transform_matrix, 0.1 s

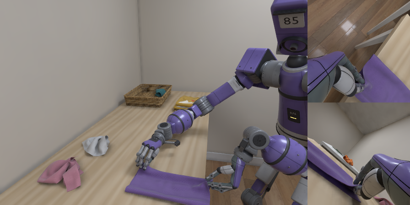R 702 -202 828, 65 30 -70, 55 46 70, 1, tips 14 39 123, 21 54 125, 4 56 125, -13 55 122. L 548 9 836, 64 -64 -42, -3 -57 82, 0, tips 12 -38 124, 20 -51 126, 4 -55 125, -13 -57 123. Base. Camera 1008 447 1333, -46 -83 -30, -87 49 -3
right matrix: -0.534 0.546 0.645 0.702 0.834 0.463 0.299 -0.202 -0.136 0.698 -0.703 0.828; gripper: 0.001; thumb: 0.014 0.039 0.123; index: 0.021 0.054 0.125; middle: 0.004 0.056 0.125; ring: -0.013 0.055 0.122
left matrix: 0.769 -0.034 0.639 0.548 0.510 -0.569 -0.645 0.009 0.385 0.822 -0.420 0.836; gripper: 0.000; thumb: 0.012 -0.038 0.124; index: 0.020 -0.051 0.126; middle: 0.004 -0.055 0.125; ring: -0.013 -0.057 0.123
base: 0.000 0.000 0.000

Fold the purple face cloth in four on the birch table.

right gripper: 0.022; thumb: 0.015 0.028 0.124; index: 0.021 0.066 0.125; middle: 0.004 0.064 0.125; ring: -0.012 0.064 0.123
left matrix: 0.769 -0.034 0.638 0.547 0.510 -0.569 -0.645 0.009 0.385 0.822 -0.420 0.836; gripper: 0.018; thumb: 0.016 -0.030 0.124; index: 0.021 -0.066 0.125; middle: 0.004 -0.063 0.125; ring: -0.013 -0.062 0.122
